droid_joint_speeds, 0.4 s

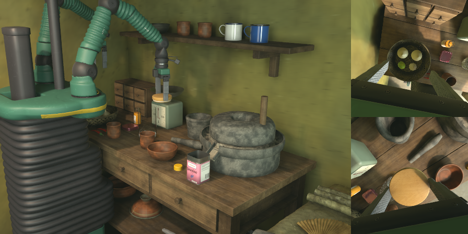R joints -3 20 -16 113 7 48 4, 445 -268 1029, 0 0 -100, -35 -94 0, 98. L joints 1 8 -12 109 2 63 -15, 421 279 1124, 0 0 -100, 0 -100 0, 110. Torso joints 691. Base. Camera -730 -1642 1471, 65 70 -29, 74 -68 0

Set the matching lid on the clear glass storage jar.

[-0.38, 0.01, 0.11, 0.18, -0.02, -0.21, 0.48, 0.20, 0.00, 0.00, 0.00, 0.00, 0.00, 0.00, 0.00, 0.00, 0.000, 0.000, 0.000, 0.000]
